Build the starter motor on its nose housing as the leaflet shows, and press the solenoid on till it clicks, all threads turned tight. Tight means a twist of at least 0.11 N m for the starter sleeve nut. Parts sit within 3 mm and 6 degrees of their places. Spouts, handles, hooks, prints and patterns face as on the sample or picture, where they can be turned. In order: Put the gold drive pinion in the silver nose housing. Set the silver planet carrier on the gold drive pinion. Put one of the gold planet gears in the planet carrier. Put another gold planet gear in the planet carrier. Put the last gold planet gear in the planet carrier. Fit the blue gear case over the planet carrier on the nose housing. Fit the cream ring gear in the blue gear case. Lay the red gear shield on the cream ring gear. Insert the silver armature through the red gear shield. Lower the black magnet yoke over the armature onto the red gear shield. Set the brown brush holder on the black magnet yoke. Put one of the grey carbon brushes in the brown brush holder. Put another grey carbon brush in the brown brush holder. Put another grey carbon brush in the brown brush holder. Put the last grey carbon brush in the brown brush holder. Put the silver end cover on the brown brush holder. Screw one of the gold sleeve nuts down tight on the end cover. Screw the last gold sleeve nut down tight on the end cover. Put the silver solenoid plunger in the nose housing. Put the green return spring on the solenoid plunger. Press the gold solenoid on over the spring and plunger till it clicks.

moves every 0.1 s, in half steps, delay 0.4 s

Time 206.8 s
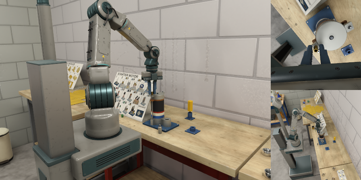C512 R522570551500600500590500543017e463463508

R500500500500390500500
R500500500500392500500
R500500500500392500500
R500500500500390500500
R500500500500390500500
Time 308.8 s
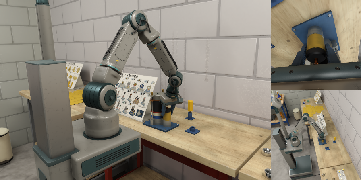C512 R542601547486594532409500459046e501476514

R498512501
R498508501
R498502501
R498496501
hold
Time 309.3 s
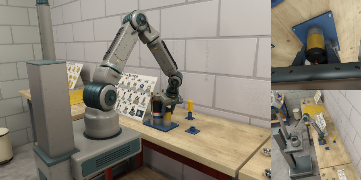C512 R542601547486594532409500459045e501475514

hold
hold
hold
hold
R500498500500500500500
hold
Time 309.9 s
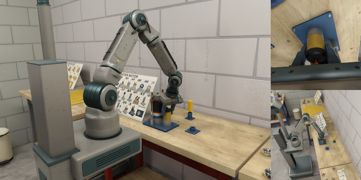C512 R542601547486594532409500459045e500475514

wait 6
R500500500500500500510
R500500500500500500508
hold
hold
hold
hold
R500488500
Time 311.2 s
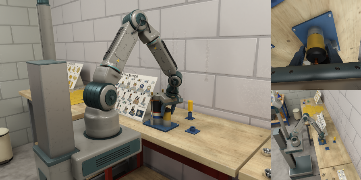C512 R542600547486594532409500459053e500475514

R500470500
R500446497
R502430493
R506432482
R512446473
R513464474
R509478483
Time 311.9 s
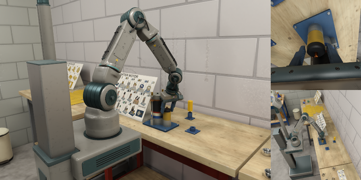C512 R542590546486594532409500459053e495470510

R504492492
hold
hold
R500500500
hold
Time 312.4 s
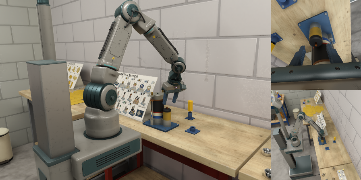C512 R545582541486594532409500459053e492466504

hold
hold
hold
hold
hold
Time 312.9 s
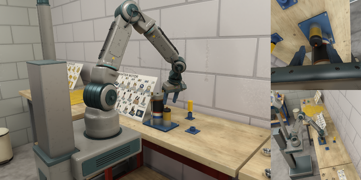C512 R545582541486594532409500459053e492466504

hold
hold
hold
hold
hold
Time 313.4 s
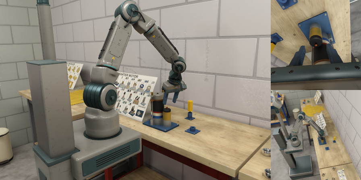C512 R545582541486594532409500459053e492466504

done
